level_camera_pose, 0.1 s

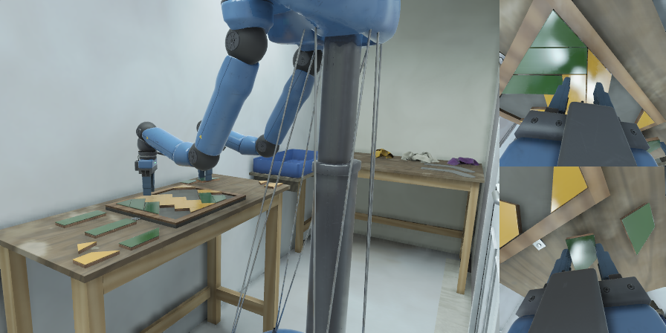R -198 348 1606, 0 100 0, -63 0 77, 49. L -376 344 1323, 0 100 -1, -5 1 100, 46. Base. Camera 388, 0 18 98, 100 -2 0
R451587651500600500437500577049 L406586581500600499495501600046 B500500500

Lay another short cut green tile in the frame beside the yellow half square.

R450585639500600500456500590039 L404585567500600499520501598046
